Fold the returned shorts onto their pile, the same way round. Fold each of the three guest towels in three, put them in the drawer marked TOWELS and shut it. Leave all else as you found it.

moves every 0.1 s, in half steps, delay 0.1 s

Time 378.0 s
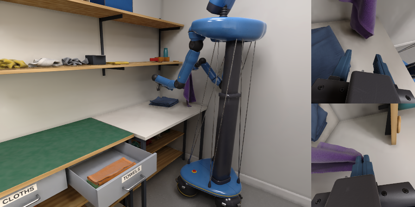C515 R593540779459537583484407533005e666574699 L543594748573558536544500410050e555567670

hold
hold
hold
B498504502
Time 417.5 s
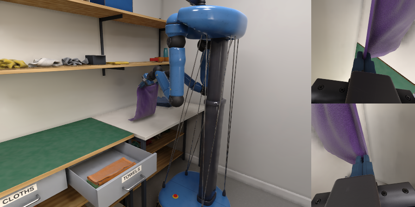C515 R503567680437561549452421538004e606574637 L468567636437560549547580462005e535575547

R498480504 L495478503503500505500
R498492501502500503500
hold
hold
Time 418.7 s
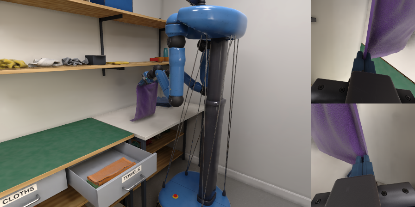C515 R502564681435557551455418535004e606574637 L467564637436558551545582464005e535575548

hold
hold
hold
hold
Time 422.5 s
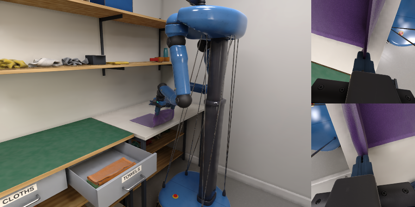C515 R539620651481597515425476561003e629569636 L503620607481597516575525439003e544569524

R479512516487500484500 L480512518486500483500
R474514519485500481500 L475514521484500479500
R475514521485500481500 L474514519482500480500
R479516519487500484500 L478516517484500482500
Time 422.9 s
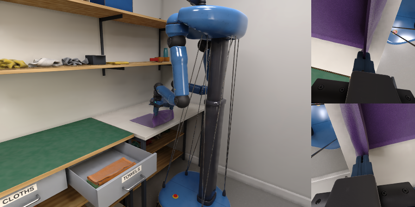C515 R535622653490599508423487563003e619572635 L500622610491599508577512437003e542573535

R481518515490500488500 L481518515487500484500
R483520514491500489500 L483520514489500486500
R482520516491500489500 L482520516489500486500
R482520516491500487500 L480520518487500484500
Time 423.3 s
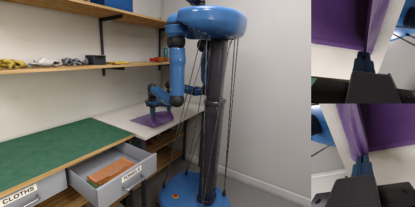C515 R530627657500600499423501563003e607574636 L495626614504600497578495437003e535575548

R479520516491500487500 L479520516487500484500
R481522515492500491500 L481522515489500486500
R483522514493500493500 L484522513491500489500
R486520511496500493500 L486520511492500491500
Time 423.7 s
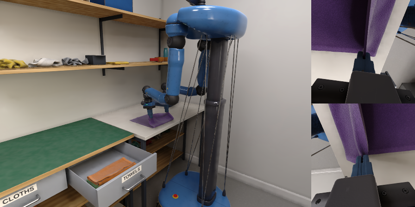C515 R526631661509599492423512563003e597575639 L491631617515598488576481438003e528574559

R486520511496500493500 L486520511492500491500
R486522511494500494500 L484520513491500489500
R484522513494500494500 L484520513491500489500
R488516510497500495500 L488518510495500492500
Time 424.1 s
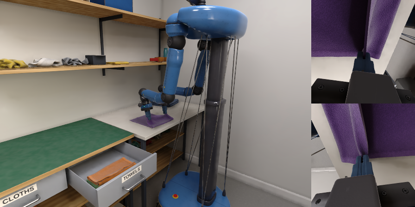C515 R523636663514598488424519562003e589574642 L487636620523596481574471440003e522573567

R491512508498500497500 L491514508497500495500
R494512506498500497500 L493512504
R495512503 L495510503498500497500
R495512503499500498500 L493510504498500497500
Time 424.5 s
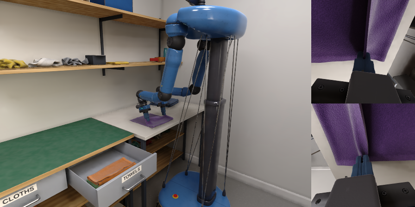C515 R520640665517597486424523561003e584574644 L485640622527594478573465441003e517571572

R494510506498500497500 L493510504496500498500
R496506505 L497508502
R498502501
hold
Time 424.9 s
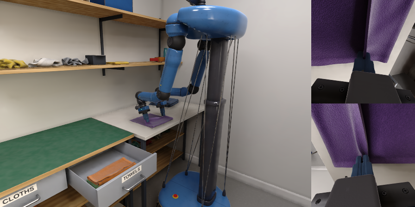C515 R519642666519597485425524561003e581573645 L484642623529593476572463442003e515570575

L502498499
R500498500501500502500
R497500502504500507500 L498500501
R495500503509500511500 L497502502
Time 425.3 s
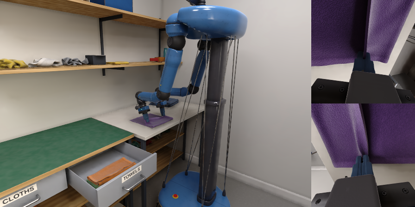C515 R519642666518597485425524561003e582573645 L484642623529593476572463441003e515570575

R494498506510500512500 L497502502
R494498506510500512519 L497502502500500500519
R497498502508500509500
R500500500502500503500
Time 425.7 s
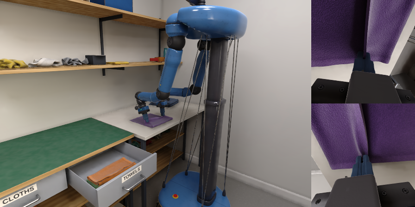C515 R518642668509599492423512563003e586574643 L483643623529593476572463442003e514570576

R500500500
hold
hold
hold
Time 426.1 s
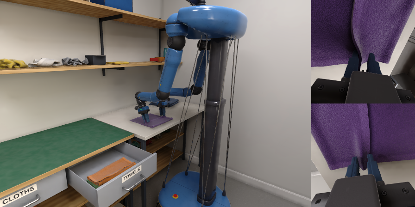C515 R518642668508599493423511563022e587574643 L483643623529593476572463442022e514570576

hold
R498500501 L498498501
R489500509 L489500509504500502500
R479500516 L480500518507500507500
R475502521 L475500521508500509500
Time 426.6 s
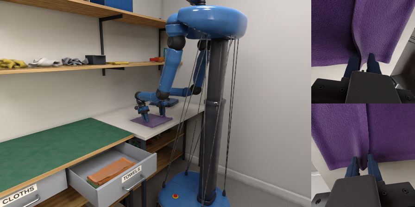C515 R517642668508599493423510563022e586574643 L482643624528593477572464441022e514570576

R474500522 L474500522508500509500
R475500521 L474500522507500510500
R474500522501500502520 L474498522509500511520
R467490526499500506500 L467488526514500510500
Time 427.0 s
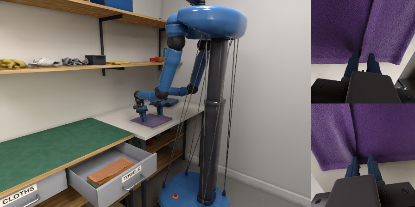C515 R511642673508599493423511563022e579573646 L476643629521596483575473439022e512569578

R463480531498502511500 L457478533517498508500
R460476533497502514500 L455474537520498509500
R458478534496500512500 L455478537520500509500
R460490533497500509500 L456490536516500506500
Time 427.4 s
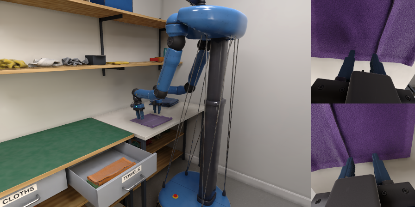C515 R503639680501600491423506563042e574571650 L468639636515599495577486437042e510568579

R461502532500500507500 L460502533512500504500
R461508532500502507500 L459508532509500503500
R460510533500502507500 L459510532509500503500
R460510533499500506500 L460510531509500503500
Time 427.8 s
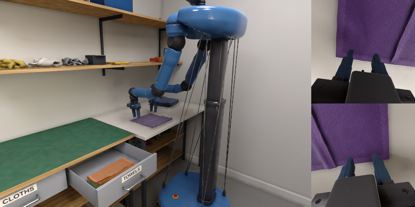C515 R494639687495599490423503564042e567568655 L458639644511599505577495436042e505565583

R465508530499500506500 L464508528509498503500
R479502519 L478504517
L493500504
hold
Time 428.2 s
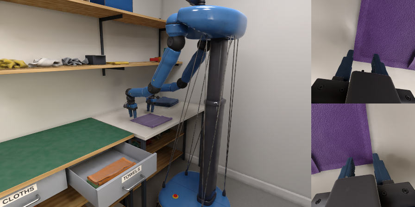C515 R487641693491599489423500564042e559563661 L451641649509599511577500437042e499561587

hold
R502500499
R500502500 L501502502
R500512500 L501510502
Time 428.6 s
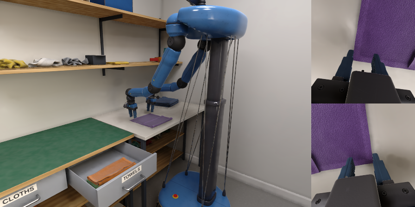C515 R487640693491599489423500564042e559563661 L451640649509599511577500437042e499561587

R502520499 L500520500
R504524500 L502524499
R504522500 L501522497
R503514498 L502514499
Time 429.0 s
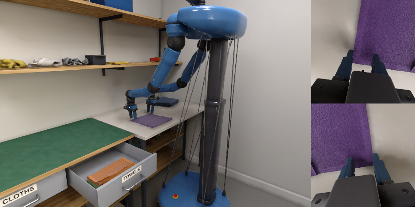C515 R487644693491599489423500564042e559563661 L451644649509599511577500437042e498560588

R502504499
hold
hold
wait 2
R500502500
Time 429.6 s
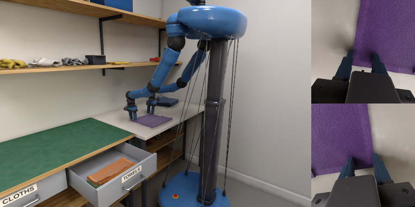C515 R488646693491599489423500564042e559563661 L451646649509599511577500437042e498560589

L500502500
R500502500 L500504500
R499502498500500500495 L500502500500500500496
R501502497 L502500499
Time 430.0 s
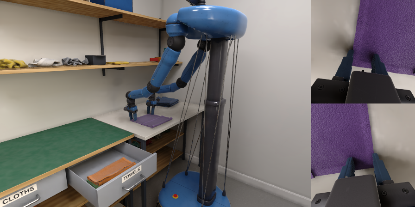C515 R488647693491599489423500564042e558563661 L451647649509599511577500437042e497559589

R503502498500500500490 L503502498500500500490
R505502497500500500490 L505502497500500500490
R505502497500500500492 L505502497500500500490
R502504496 L503502498500500500497
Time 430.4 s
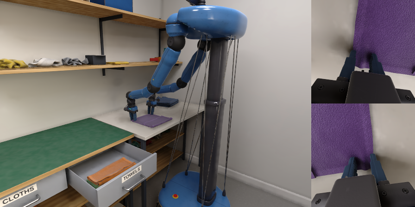C515 R488647692491599489423500564029e559563661 L452647649509599511577500437031e498560589

R502504496500500500497 L503504498500500500494
R504504495 L505504497
R505506497500500500496 L504504495500500500496
R505506497 L504504495
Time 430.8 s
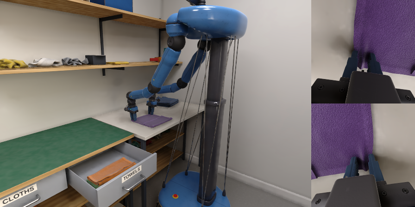C515 R489647692491599489423500564022e559563660 L452647648509599511577500437021e499560588

R505506497500500500496 L503504498500500500496
R505506497 L503506498
R505506497497500499496 L505506497500500500496
R507506496
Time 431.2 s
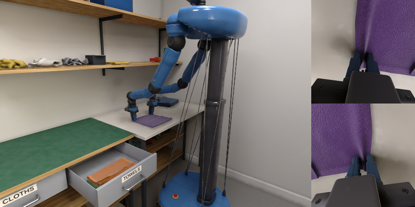C515 R489647691491599490423500564014e560564660 L453647648508599511577501437014e499561587

R505506497500500500493 L504504495499500498493
R504506495500500500493 L504506495499500498493
R504508495 L502506496
R505506497
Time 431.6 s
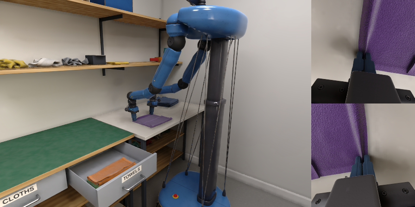C515 R490647691491599489423499564006e561565659 L454647647509599511577500436005e500562587

L503506498
hold
hold
R507492496500500500500 L506492494501500502500
R509478492503500501500 L509478492
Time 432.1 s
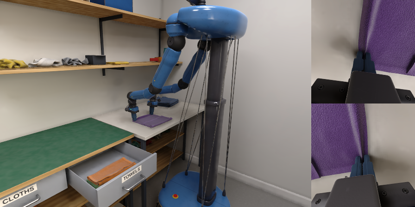C515 R490647690491599489423500564006e562565659 L454647647508599511577500436005e500562586

R509470492504500502500 L509468492502500503500
R509466492504500502500 L507464493502500503500
R508466495504500502500 L510466493502500503500
R508468495 L510468493502500503500
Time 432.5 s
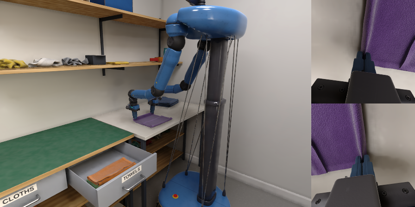C515 R492641689489599492423497564005e567568656 L456641646506599512577503436005e505566581

R512472490501502502500 L512472490500500504500
R516474485504502502500 L517476486500500504500
R520476482504500502500 L521476484502500503500
R520476482504498502500 L520474482
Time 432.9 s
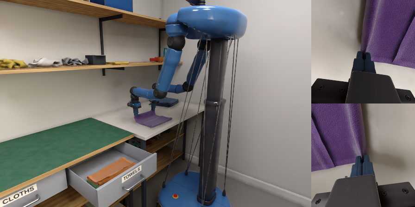C515 R495635687488599494423494564005e572570652 L459635643503599513577506437005e511569577

R521476484504500502500 L520476482501500502500
R522478483 L521478481502500503500
R528480477502500503500 L528480477502500506500
R535482470505500504500 L536482472502500506500
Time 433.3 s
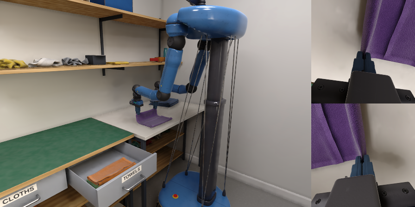C515 R500630683486599497423492564005e579572648 L463629639501599515577509437005e516571571

R540482467505500504500 L540482467502500503500
R540484467505500504500 L540484467502500503500
R539494468504500502500 L539494468503500505500
R537504469504500502500 L539504468502500506500
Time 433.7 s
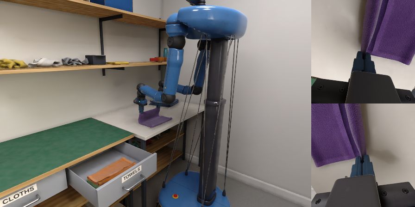C515 R508626676483599500424487563005e590574642 L472625633497599516576513437005e525574562

R537508469504500502500 L537508469502500506500
R537508469505500504500 L537510469503500505500
R535516473505500504500 L534516471502498503500
R530524476504500502500 L528522477502498503500
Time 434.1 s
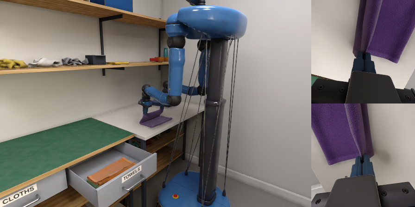C515 R516627669481598504424483563005e602575637 L480627625493598518576517437005e533575552

R526526478504500502500 L526526478503500505500
R523526480505500504500 L525528479503500505500
R517528486 L517528486500500504500
R511528491504500502500 L512528492500500504500
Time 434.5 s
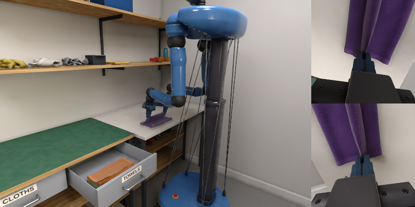C515 R522632664479597507425479562005e611574634 L486632620489597520576521438005e539574544

R507528496 L508528495502500503500
R507528496504500502500 L506528494502500503500
R506528494 L506528494502500503500
R507526493502500503500 L507526493502500503500
